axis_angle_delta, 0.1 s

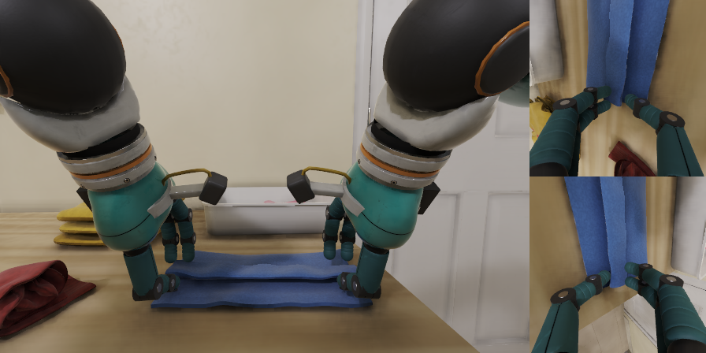R 452 -95 816, 54 6 -84, 84 -4 54, 19, tips 0 -19 146, 12 18 146, -12 18 147. L 451 111 814, 54 -6 -84, -84 -5 -54, 19, tips 0 19 145, 12 -17 147, -12 -17 147. Base. Head 0 6. Camera 185 0 951, 99 0 -10, 0 -100 0

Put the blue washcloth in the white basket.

right position: -1.3 -0.7 0.4; rotation: -0.15 0.98 0.15 3.4; gripper: 2.4; thumb: 0.0 -0.3 0.0; index: 0.0 0.4 0.0; middle: 0.0 0.4 0.0
left position: -1.3 0.8 0.4; rotation: 0.00 1.00 0.00 3.2; gripper: 2.5; thumb: 0.0 0.4 0.0; index: 0.0 -0.4 0.0; middle: 0.0 -0.4 0.0
base: 0.0 0.0 0.0
